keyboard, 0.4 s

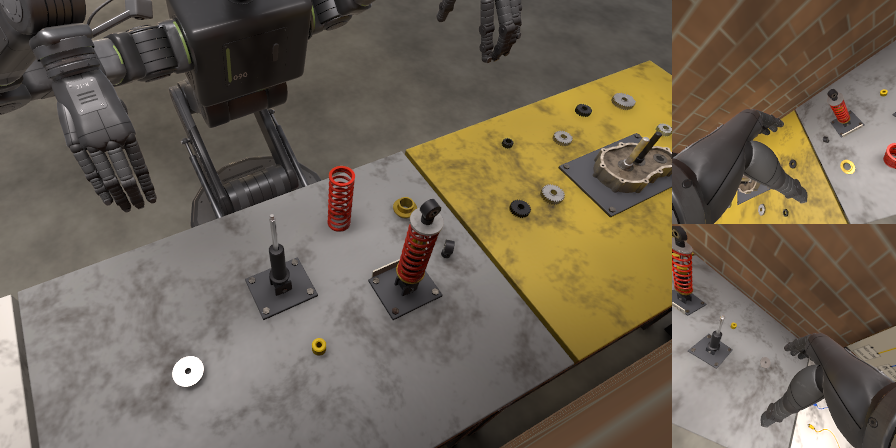R -267 495 446, 0 100 0, 49 0 -87, 96, tips 15 -12 123, 21 106 124, 4 106 125, -13 107 122, -28 104 102. L 213 407 660, 0 100 0, -50 0 87, 96, tips 15 12 123, 21 -106 124, 4 -106 125, -13 -107 122, -28 -104 102. Base. Camera 831, 3 81 58, 100 -3 0

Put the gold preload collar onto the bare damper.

R> d4 f4 s7 L> d4 f4 s7 B 50 -2 0.0
